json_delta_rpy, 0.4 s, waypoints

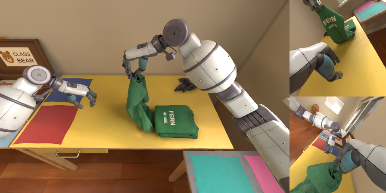R 651 59 1075, 4 23 -97, 17 96 24, 0, tips 20 45 154, 31 64 155, 5 65 155. L 622 330 888, 0 0 -100, -34 94 0, 36, tips 22 -30 153, 30 -86 155, 6 -86 154. Base. Head 0 48. Camera 203 0 1423, 67 0 -74, 0 -100 0

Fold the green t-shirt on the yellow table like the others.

{"right": {"position": {"x": 16.2, "y": 1.5, "z": 81.6}, "rotation": {"roll": 10.5, "pitch": -2.0, "yaw": -2.5}, "thumb": {"thumb_x": 5.2, "thumb_y": 37.0, "thumb_z": -15.9}, "index": {"index_x": -2.5, "index_y": -25.1, "index_z": -12.1}, "middle": {"middle_x": 1.2, "middle_y": -12.2, "middle_z": -6.9}}, "left": {"position": {"x": 0.4, "y": -0.4, "z": 0.2}, "thumb": {"thumb_x": -0.1, "thumb_y": 0.3, "thumb_z": -0.4}, "index": {"index_x": 0.1, "index_y": 0.2, "index_z": -0.5}, "middle": {"middle_x": 0.0, "middle_y": 0.2, "middle_z": -0.1}}, "base": {"forward": 0.0, "left": 0.9, "turn_left": 0.0}, "head": {"pan": 0.1, "tilt": 0.0}}
